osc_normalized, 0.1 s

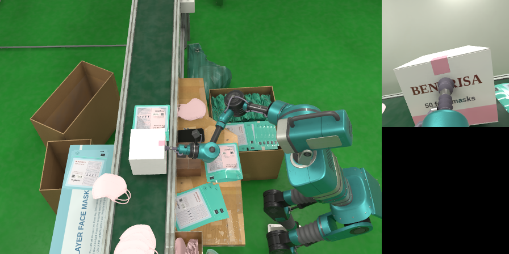R 616 -100 931, 97 2 23, 2 -100 0, 0. Camera 479 803 2363, 2 -57 -82, -100 0 -2

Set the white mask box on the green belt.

[0.022, 0.028, -0.063, 0.000, 0.000, 0.000, 1.00]
